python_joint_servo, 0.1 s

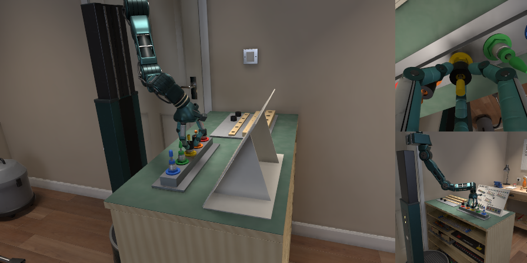R joints 46 28 69 40 -91 100, 450 -288 946, 0 0 -100, -80 -60 0, 29, tips 0 -23 152, 19 11 151, -20 11 152. Torso joints 831. Base. Camera 905 -1141 1332, -41 85 -33, 91 42 -7
arm.servo_j([0.810, 0.487, 1.209, 0.690, -1.591, 1.743])
arm.gripper.move(0.029)
arm.move_thumb(0.000, -0.023, 0.152)
arm.move_index(0.019, 0.011, 0.151)
arm.move_middle(-0.020, 0.011, 0.152)
torso.move(0.831)
base.move(0.000, 0.000, 0.000)

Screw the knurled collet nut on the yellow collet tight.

arm.servo_j([0.781, 0.380, 1.389, 0.554, -1.342, 2.209])
arm.gripper.move(0.014)
arm.move_thumb(0.000, 0.001, 0.140)
arm.move_index(-0.007, -0.004, 0.135)
arm.move_middle(0.007, -0.005, 0.134)
